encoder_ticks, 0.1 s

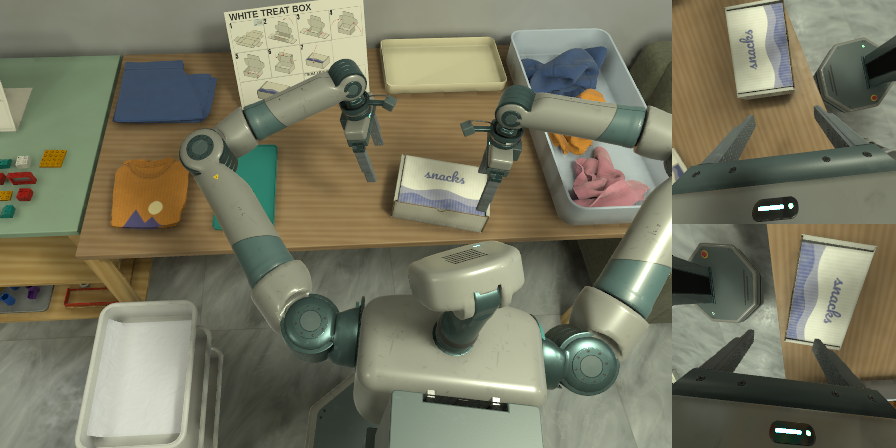R joints 121 31 -108 110 118 -81 -12, 522 -118 963, -5 0 -100, 99 -9 -5, 109. L joints 97 42 -79 103 108 -89 -31, 582 152 960, -2 -30 -95, -100 8 0, 110. Torso joints 560. Base. Camera -260 169 1981, 53 5 -85, 11 -99 1
3425,2397,821,3299,3385,1125,1907,109,3153,2530,1147,3224,3277,1040,1694,110,560,0,0,2048

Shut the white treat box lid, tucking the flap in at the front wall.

done
